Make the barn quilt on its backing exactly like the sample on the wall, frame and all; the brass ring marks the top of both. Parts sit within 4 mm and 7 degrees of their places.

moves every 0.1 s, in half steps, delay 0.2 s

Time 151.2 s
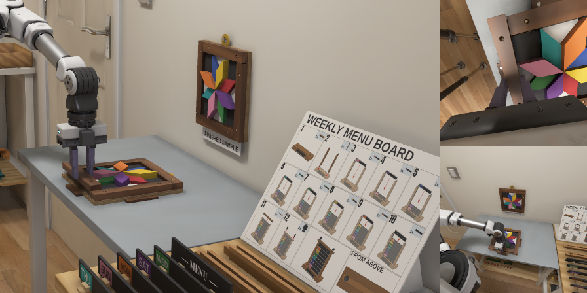C515 R421636672500600501586500552027e361545730

R500510500
R500510500
hold
hold
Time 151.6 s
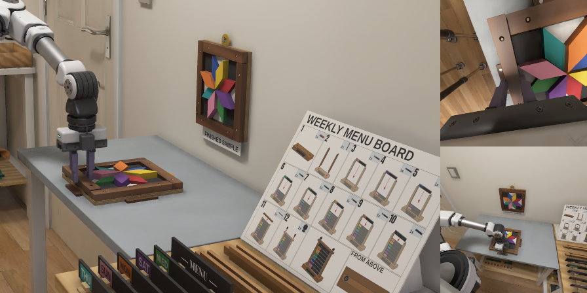C515 R421639672500600501586500552027e361547730

R500500500
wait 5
R500500500500500500510
R500500500500500500506
hold
hold
hold
hold
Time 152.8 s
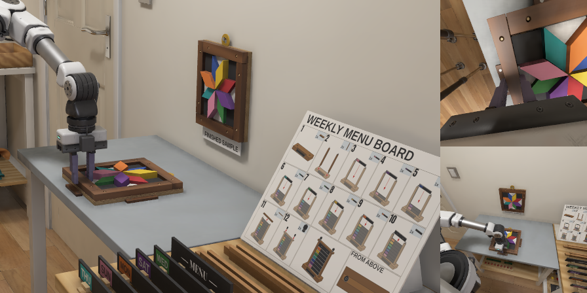C515 R421639672500600501586500552027e361547730

R500494500
R500484500
R500464500
R500438500
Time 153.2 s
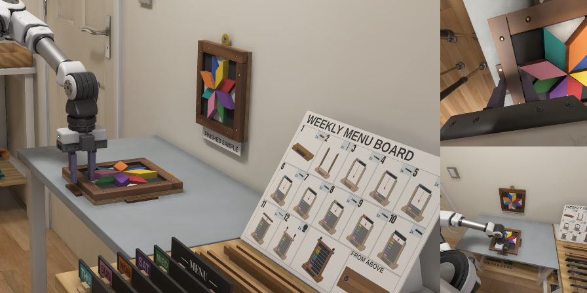C515 R421639672500600501586500552033e361547730

R500418500498500501527
R500406500e466460489
R500408500e466488496
R500424500e477506501
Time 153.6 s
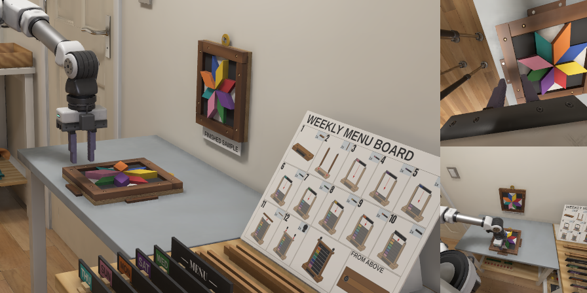C515 R421624672500600501586500552033e357539728

R500444500500500500500
R501464502
R501480502
hold
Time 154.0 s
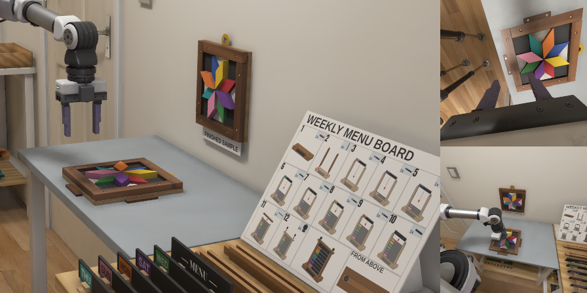C515 R421610672500600501586500552060e352537727

hold
hold
hold
hold
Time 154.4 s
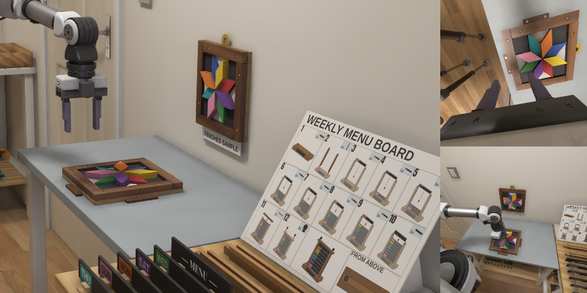C515 R421607673500600501586500552060e351536727

hold
hold
hold
hold
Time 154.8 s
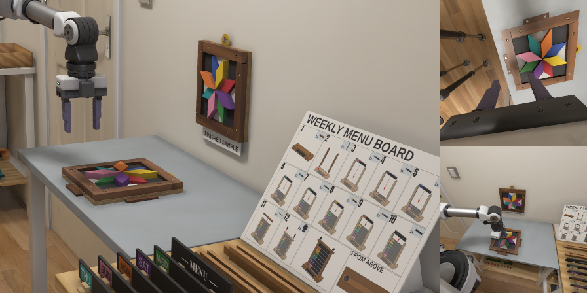C515 R421607673500600501586500552060e351536727

hold
hold
hold
hold
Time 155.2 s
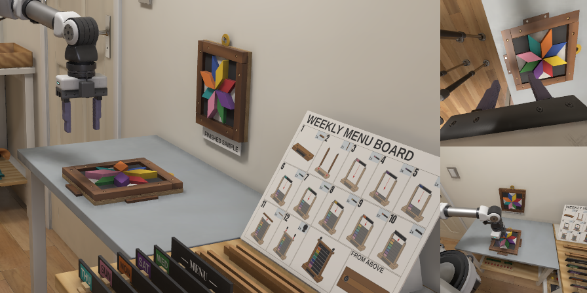C515 R421607673500600501586500552060e351536727

done
